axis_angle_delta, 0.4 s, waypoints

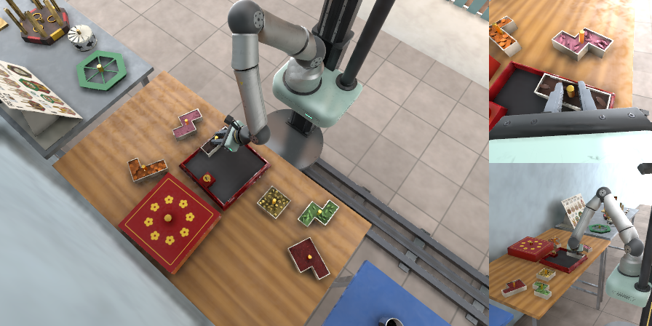R 474 -94 59, 26 -72 -64, -94 -34 0, 26. Base. Camera 835 353 1141, -30 -25 -92, -65 76 0

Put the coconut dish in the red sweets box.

position: 0.2 -2.4 2.8; rotation: 0.25 -0.11 0.96 2.0
base: 0.0 0.0 0.0
